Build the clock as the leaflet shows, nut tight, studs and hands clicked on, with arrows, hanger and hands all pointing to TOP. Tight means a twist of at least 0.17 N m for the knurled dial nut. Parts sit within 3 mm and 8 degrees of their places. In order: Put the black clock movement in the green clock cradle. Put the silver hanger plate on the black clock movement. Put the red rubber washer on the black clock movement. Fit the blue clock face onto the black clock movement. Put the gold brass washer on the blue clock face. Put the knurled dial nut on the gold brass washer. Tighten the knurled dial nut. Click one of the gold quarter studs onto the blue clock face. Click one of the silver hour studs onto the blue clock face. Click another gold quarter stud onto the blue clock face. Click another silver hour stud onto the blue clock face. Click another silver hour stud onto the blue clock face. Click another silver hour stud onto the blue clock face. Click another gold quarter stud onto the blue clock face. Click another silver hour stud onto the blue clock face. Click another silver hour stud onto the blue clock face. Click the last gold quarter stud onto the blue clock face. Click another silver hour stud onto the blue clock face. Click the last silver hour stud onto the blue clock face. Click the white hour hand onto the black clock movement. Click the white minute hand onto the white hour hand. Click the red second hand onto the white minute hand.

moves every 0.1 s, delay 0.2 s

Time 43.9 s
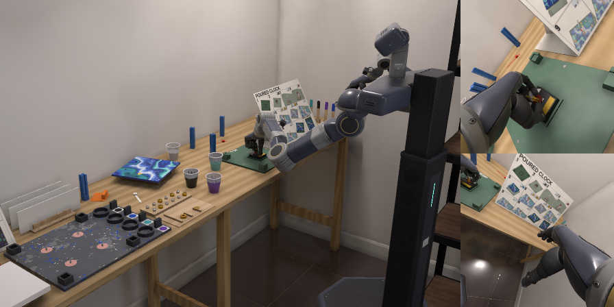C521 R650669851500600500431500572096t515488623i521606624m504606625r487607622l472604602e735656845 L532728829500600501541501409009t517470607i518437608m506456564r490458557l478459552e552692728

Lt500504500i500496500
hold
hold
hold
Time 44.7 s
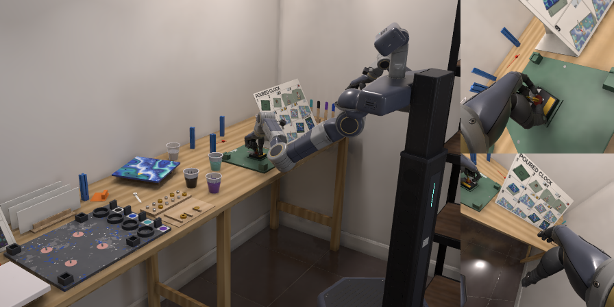C521 R650669851500600500431500572096t515488623i521606624m504606625r487607622l472604602e735656845 L531726829500600501541501409016t517475607i518433608m506456564r490458557l478459552e551691729

L503463465500496500500m500500506l501502503e491491478
L504476448499495499500t500499500m500500506l500501505
L505483439499494499500m500500505r500500502
L505485437500494499500
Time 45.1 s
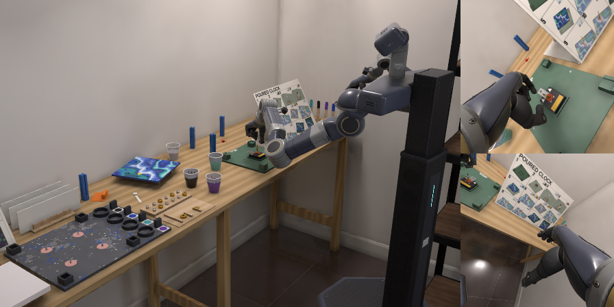C521 R650669851500600500431500572096t515488623i521606624m504606625r487607622l472604602e735656845 L532710821499600501544501410016t517475607i517432608m506456569r490459561l479461555e547687723

L506485437500494499500r500500502l501500502e510509456
L506485438499494500500r500500502e511506458
L506485438499494500500e514506460
L506485438499494499500r500500502
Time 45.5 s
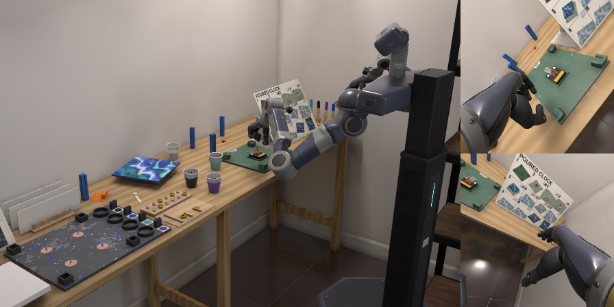C521 R650669851500600500431500572096t515488623i521606624m504606625r487607622l472604602e735656845 L534703794500600502552501415015t518474607i517432608m506456574r490459563l478461559e551692704

L505485438499494499500
L505485438499495499500r500501501
L506485438499495499500e524501464
L506485439499494499500e526493457
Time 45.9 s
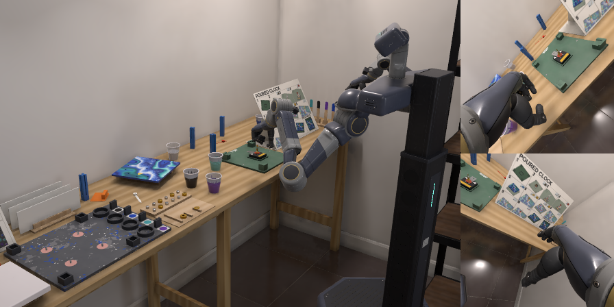C521 R650669851500600500431500572096t515488623i521606624m504606625r487607622l472604602e735656845 L536696767499600501560501420015t518474607i517432608m506456574r490459565l479461560e559696686

L505486444499494499500e526491461
L504488451499496499500e524496473
L504491462500497499500e520500483
L503493473500497500500
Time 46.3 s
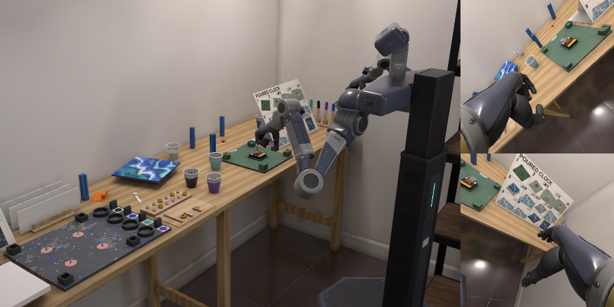C521 R650669851500600500431500572096t515488623i521606624m504606625r487607622l472604602e735656845 L539689741500600501567501425015t517474607i517432608m506456574r490460566l479461560e571694670

L502496484
hold
hold
L500500499
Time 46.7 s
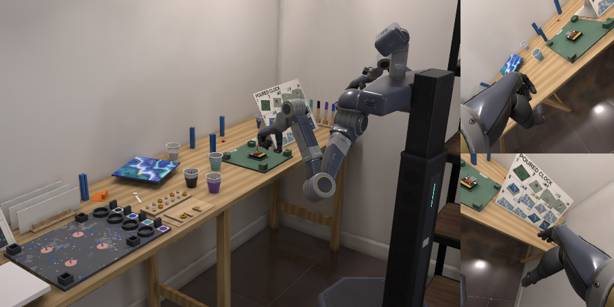C521 R650669851500600500431500572096t515488623i521606624m504606625r487607622l472604602e735656845 L540686728500600501569501428015t517474607i517432608m506456574r490460566l479461560e578695664

hold
Rt501501500i500501500
Rt524515503i501509496m500505499r500501500
Rt552545494i502520490m500517497r499510496l499503498
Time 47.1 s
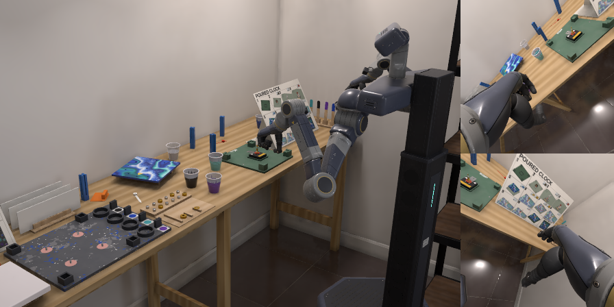C521 R650669851500600500431500572096t515488623i521606624m504606625r487607622l472604602e735656845 L540687728500600500569500428015t517474607i517432608m506456574r490460566l479461560e578695664

Rt557573475i505535476m500530490r498521491l496505496
Rt528588457i505531475m500537481r496525487l491512490
Rt493572458i503517484m500528481r496525482l489518483
Rm501514489
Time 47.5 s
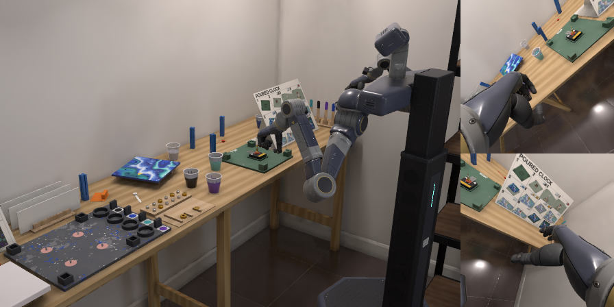C521 R650669851500600500431500572081t567529618i523626614m504624622r487618618l471606601e735656845 L540687728500600500569500428015t517474607i517432608m506456574r490460566l479461560e578695664

Rt485516491i500498502m501504496r499506495l497504495
Rt494502501i499469519m500486511r500496504l499502498
Rt497488513i496421513m500434522r502466520l501486510
Rt490477520i494406474m501396491r505416508l508447513
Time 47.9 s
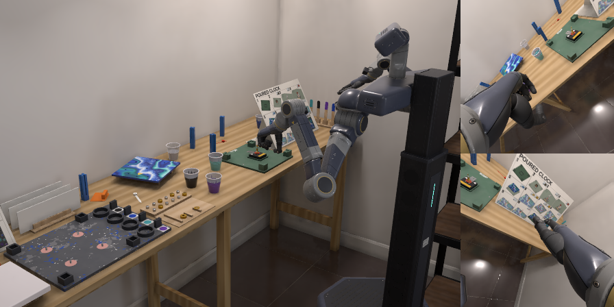C521 R650669851500600500431500572033t562600576i526642599m505652604r483642601l461620589e735656845 L540687728500600500569500428015t517474607i517432608m506456574r490460566l479461560e578695664

Rt479469522i496436449m501411448r507404464l516420487
Rt478478512r505438439l514437456
Rt486485507r502482451l511474456
Rt494496500i500500494
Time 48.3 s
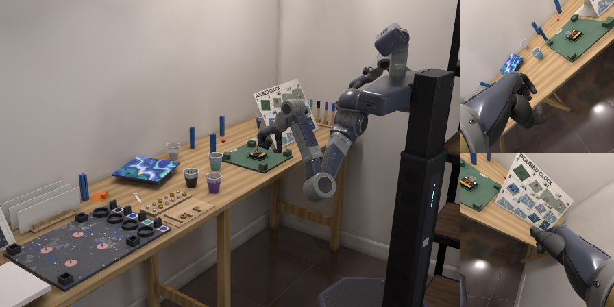C521 R650669851500600500431500572000t550579597i521543584m505547598r488555609l467563602e735656845 L540687728500600500569500428015t517474607i517432608m506456574r490460566l479461560e578695664

Rt498498500i500501495m500501494r500500494l501500494
Rt505489511m500499506r500500498l500501496
Rt502475516m501501508
Rt495475515
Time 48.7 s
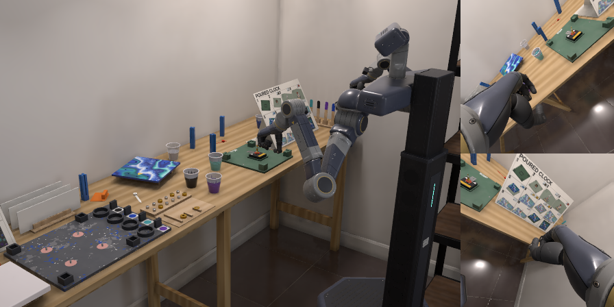C521 R650669851500600500431500572000t535567602i521541565m505540567r490537560l478537558e735656845 L540687728500600500569500428015t517474607i517432608m506456574r490460566l479461560e578695664

Rt490471513m500502508
Rt486467509m499503508
Rt485466505m499503508
Rt488467500m500504508
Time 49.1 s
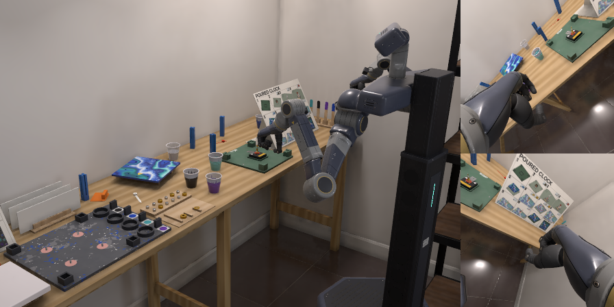C521 R650669851500600500431500572000t532539620i521542563m506540576r490537559l478538555e735656845 L540687728500600500569500428015t517474607i517432608m506456574r490460566l479461560e578695664

Rt493477498m500504508
Rt497486498m500505508
Rt499492499m500506508
Rt499495499m500506508
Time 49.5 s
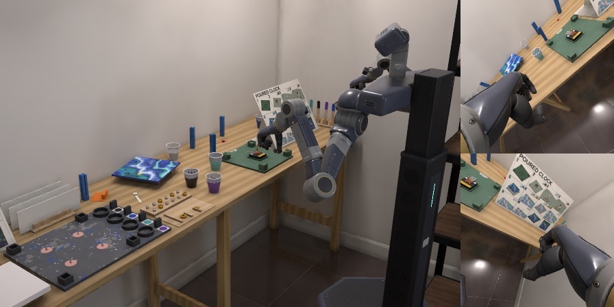C521 R650669851500600500431500572030t517498625i521542563m505545587r490537559l478538555e735656845 L540687728500600500569500428015t517474607i517432608m506456574r490460566l479461560e578695664

Rt499495499m499507508
Rm499507507
R501498499m500508507 L501498499
R501494499m500509507e500494500 L501493499e499493500
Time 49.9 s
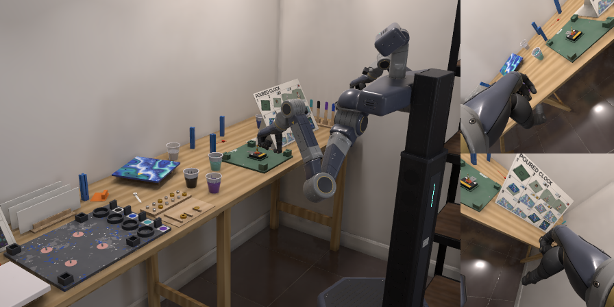C521 R650669851500600500431500572043t515490623i521542563m505552598r490537559l478538555e735656845 L540687728500600500569500428015t517474607i517432608m506456574r490460566l479461560e578695664

R501486499m500509506e500486500 L501486500e500485500
R501479499m500507505e499480500 L501479500e499479500
R501475499m500505504e499476501 L501475499e496475499
R501476499m500503504e499477501 L501476499e496477499
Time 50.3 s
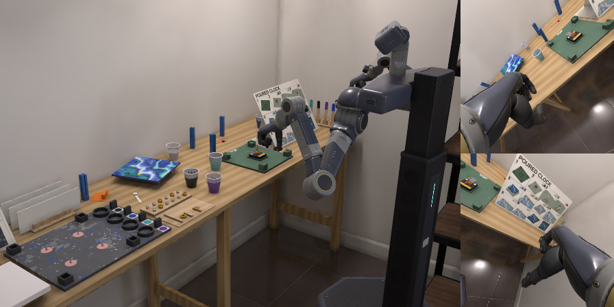C521 R650666851500600500431500572050t515487623i521542563m505563607r490537559l478538555e735653845 L540683728500600500569500428015t517474607i517432608m506456574r490460566l479461560e577691664

R501480500m500503504e499481501 L500480499e499480500
R500482500m500502504e499482500 L500482499e501482501
R501481499m500503503e500481500 L501481499e501482501
R501482499m500503503e500482500 L501482499e501482501
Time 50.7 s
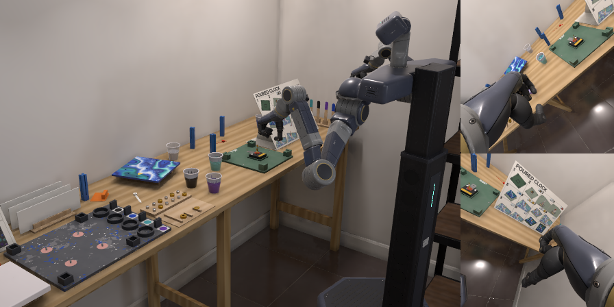C521 R650655851500600500431500572053t515487623i521542563m505569613r490537559l478538555e735643845 L540673728500600500569500428015t517474607i517432608m506456574r490460566l479461560e576681664

R501488499m500503503e501486498 L501488500e505487501
R501495499m500502503 L501495500e504494501
Rm500503503
Rm500503503
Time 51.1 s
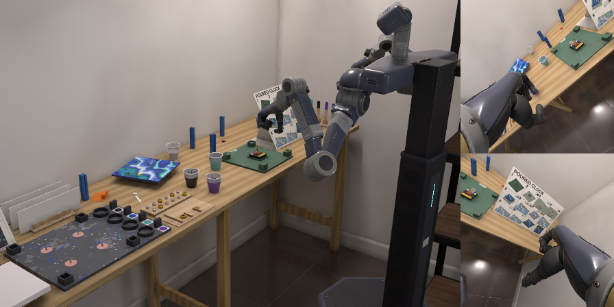C521 R650648851500600500431500572055t515488623i521542563m505572617r490537559l478538555e735636845 L540666728500600500569500428015t517474607i517432608m506456574r490460566l479461560e577674664

Rm500503503
Rm499503503
Rm499503503 B501501501
Rm500503503 B505505508
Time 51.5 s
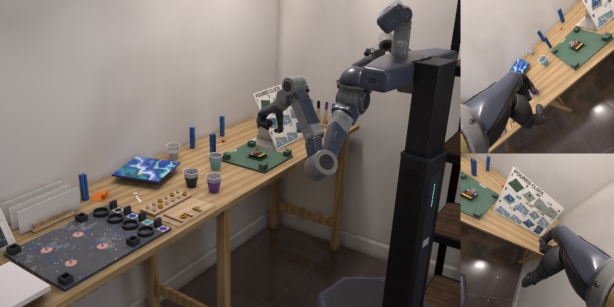C521 R650648851500600500431500572057t515488623i521542563m505576621r490537559l478538555e735636845 L540666728500600500569500428015t517474607i517432608m506456574r490460566l479461560e578674664

Rm500503502 B512512519
B519520531
L495503498500500499500 B526528542
L495503498 B532534552
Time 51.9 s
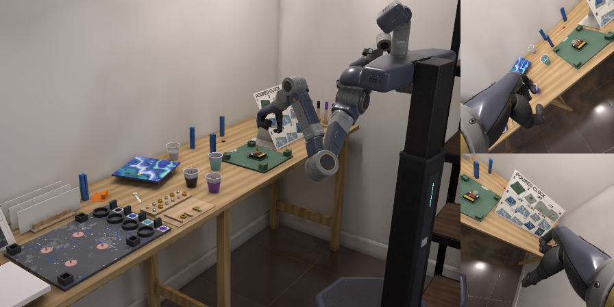C521 R645648851499600500429500570059t515487623i521542563m504580625r490537559l478538555e729636847 L538665725499600500571501430015t517474607i517432608m506456574r490460566l479461560e576674662

B536539559
B539544565
B542547570
B543549573
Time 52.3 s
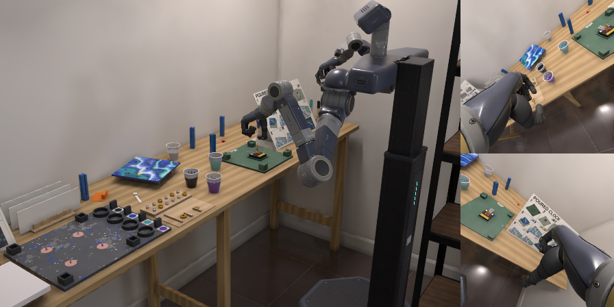C521 R606648845500600500419500558059t515487623i521542563m504581625r490537559l478538555e691635855 L520666705500600500581500442015t517474607i517432608m506456574r490460566l479461560e569674648

B543549573
B542548572
L502499498 B541545568
B538541562
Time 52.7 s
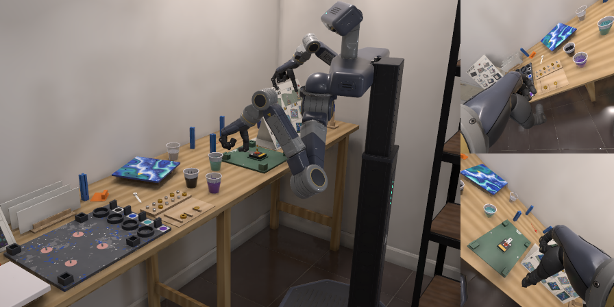C521 R554648827500600500408500539059t515487623i521542563m504581625r490537559l478538555e636635855 L502666671500600500592500461015t517474607i517432608m506456574r490460566l479461560e562674627

B533536555
B528531547
B522524536
B515516525
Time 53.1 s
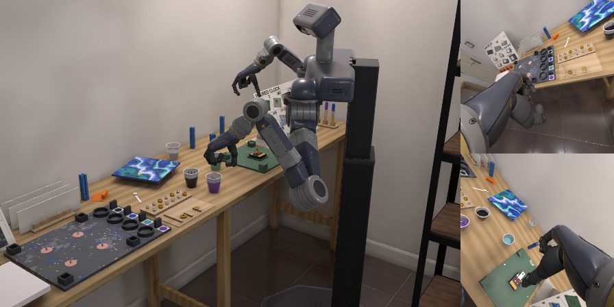C521 R513648802501600500402500521059t515487623i521542563m504581625r490537559l478538555e588635846 L492666639500600501598500480015t517474607i517432608m506456574r490460566l479461560e560674608

B508508513
hold
hold
hold
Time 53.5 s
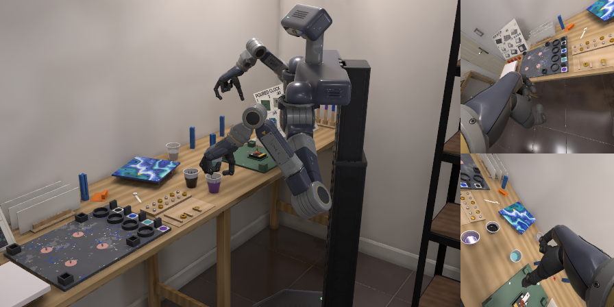C521 R498648788500600500401500512059t515487623i521542563m504581625r490537559l478538555e569636839 L490666624500600501599500488015t517474607i517432608m506456574r490460566l479461560e561674599

hold
hold
hold
hold
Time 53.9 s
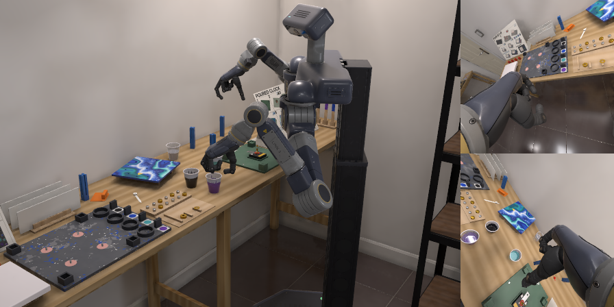C521 R499648790500600500401500513059t515487623i521542563m504581625r490537559l478538555e569635839 L491666625500600500599500488015t517474607i517432608m506456574r490460566l479461560e561674599

hold
R495505499500492499500
R486512497499482497500
R478519495499473495500
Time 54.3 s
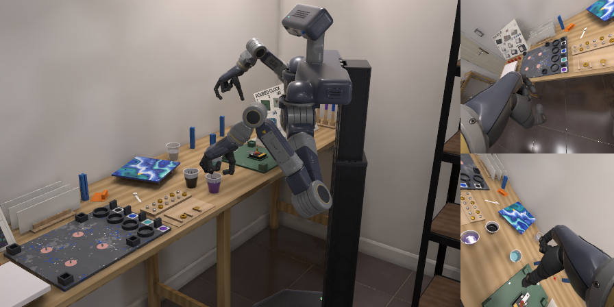C521 R498648789500600500401500512059t515487623i521542563m504581625r490537559l478538555e569635839 L491666625500600500599500488015t517474607i517432608m506456574r490460566l479461560e560674599

R473523493500467494500
R472525492501464494500e471514494
R472526491502462495500e469510493
R472526491503462495500e462505490
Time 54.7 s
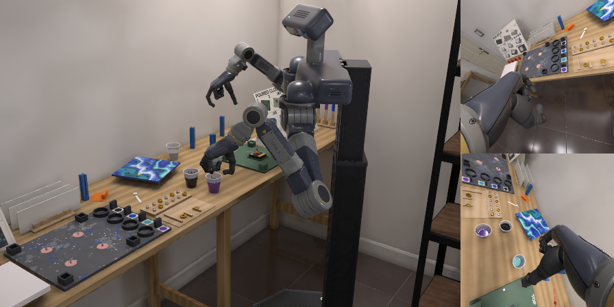C521 R489656787508600501404508474059t515487623i521542563m504581625r490537559l478538555e561644837 L491666625500600500599500488015t517474607i517432608m506456574r490460566l479461560e560674599

R472526491503462495500e458502487
R471526491504462496500e456499484
R471525491505462497500e456496481
R473525491506462497500e457494478
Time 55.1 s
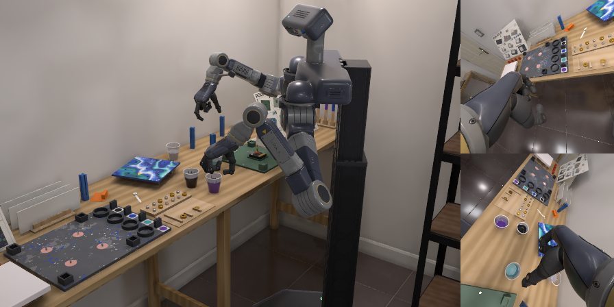C521 R476668784514598511435517426059t515487623i521542563m504581625r490537559l478538555e544647833 L491666625500600500599500488015t517474607i517432608m506456574r490460566l479461560e560674599

R473526491506462498500e457494474
R473526491506462499500e461494472
R473525491507462500500e463493469
R474525492507462501500e466493467
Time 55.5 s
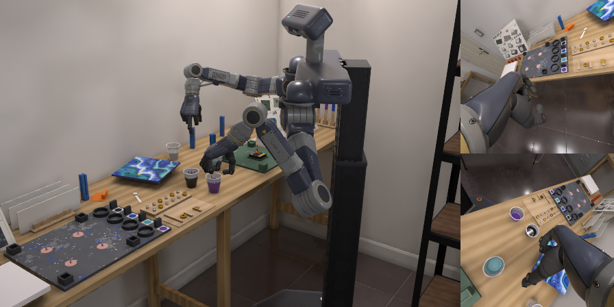C521 R463680780509596526488527404059t515487623i521542563m504581625r490537559l478538555e525644823 L490666625500600500599500488015t517474607i517432608m506456574r490460566l479461560e561674599

R474526492507462502500e470495466
R474526493506462503500e474497466
R474525493506462504500e478499467
R475525493505462505500e482499470
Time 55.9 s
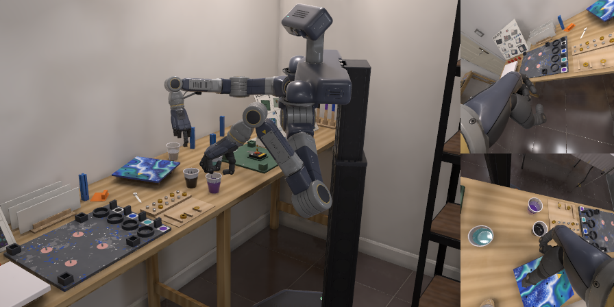C521 R450692777491593536542536417059t515487623i521542563m504581625r490537559l478538555e509642809 L490666625500600500599500488015t517474607i517432608m506456574r490460566l479461560e561674599

R476525494505463505500
R478522496504467505500
R482519497502473504500
R489517498501482503500
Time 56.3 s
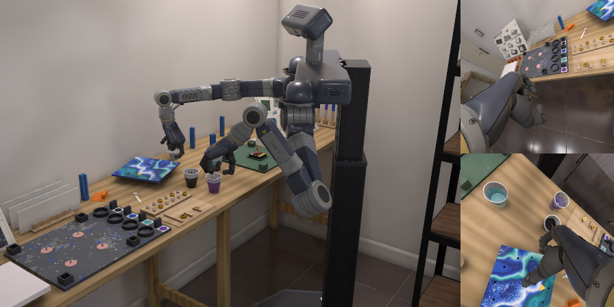C521 R437703774466589531577545455059t515487623i521542563m504581625r490537559l478538555e501642795 L490666625500600500599500488015t517474607i517432608m506456574r490460566l479461560e561674599

R495516499501491502500
R499509500
hold
hold
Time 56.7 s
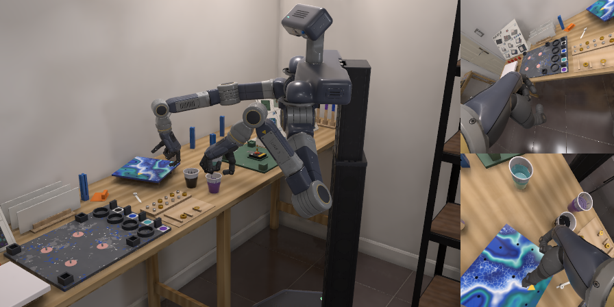C521 R431711772455587521585549480059t515487623i521542563m504581625r490537559l478538555e500644790 L491666625500600500599500488015t517474607i517432608m506456574r490460566l479461560e561674599

R502499501
hold
hold
hold
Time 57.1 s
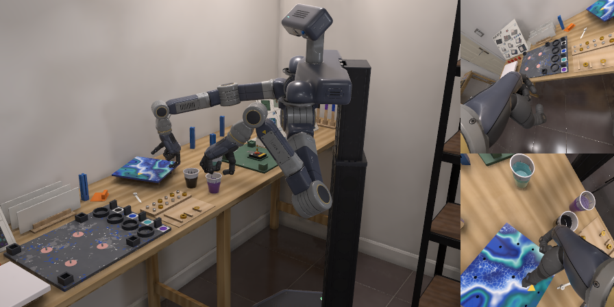C521 R431712772454586521585550481059t515487623i521542563m504581625r490537559l478538555e500645789 L491666625500600500599500488015t517474607i517432608m506456574r490460566l479461560e561674599

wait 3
R505507501
R509514502
R508519503
R504520502499501501500
R502519501
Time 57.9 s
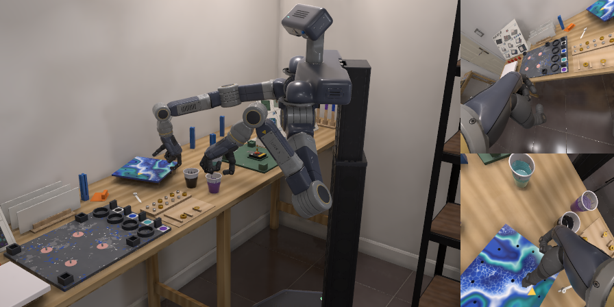C521 R432715772454586521585550480059t515487623i521542563m504581625r490537559l478538555e501647791 L491666625500600500599500488015t517474607i517432608m506456574r490460566l479461560e561674599

R501515500500500501500
R497507501502500505500e501500502
R494501503504500510500
R494497504504500512500
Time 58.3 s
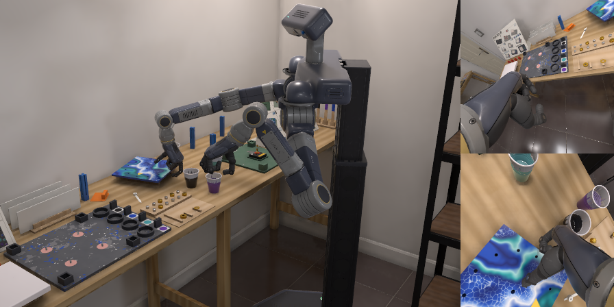C521 R433723773454586521584550480059t515487623i521542563m504581625r490537559l478538555e502651790 L490666625500600500599500488015t517474607i517432608m506456574r490460566l479461560e561674599

R494497504504500513500 L501499501
R494498504505500514500
R494499503505500514500
R495499502505500514500
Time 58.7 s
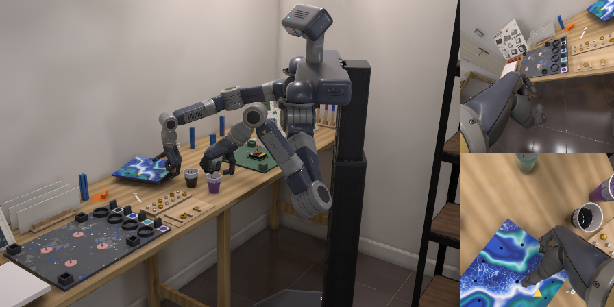C521 R429723774440575527574565483059t515487623i521542563m504581625r490537559l478538555e504650796 L491666625500600500599500488015t517474607i517432608m506456574r490460566l479461560e561674599

R496499502505500514500
R497499502505500515500
R499499502504500514500
R501499500502499508500
